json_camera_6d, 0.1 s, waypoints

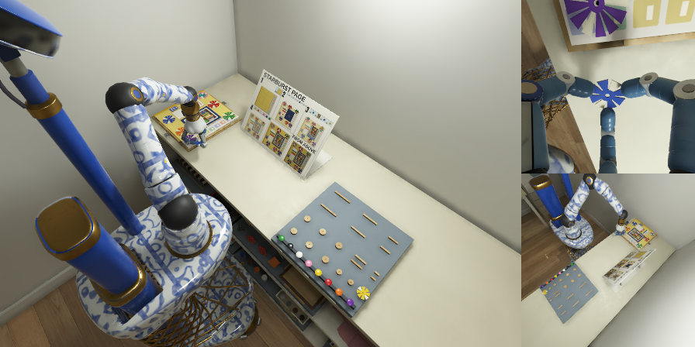R -271 -135 1283, 2 62 78, 99 -11 7, 33, tips 0 -25 132, 21 12 132, -21 12 132. Base. Camera 983, 0 -62 -79
{"arm": {"position": [-0.271, -0.135, 1.283], "rotation": [-0.125, -0.775, 0.619, 0.992, -0.108, 0.066], "gripper": 0.033, "thumb": [0.000, -0.025, 0.132], "index": [0.021, 0.012, 0.132], "middle": [-0.021, 0.012, 0.132]}, "base": [0.000, 0.000, 0.000]}

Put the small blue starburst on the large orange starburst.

{"arm": {"position": [-0.341, -0.198, 1.333], "rotation": [-0.017, -0.788, 0.615, 1.000, -0.015, 0.007], "gripper": 0.031, "thumb": [0.000, -0.026, 0.132], "index": [0.020, 0.012, 0.131], "middle": [-0.020, 0.011, 0.132]}, "base": [0.000, 0.000, 0.000]}
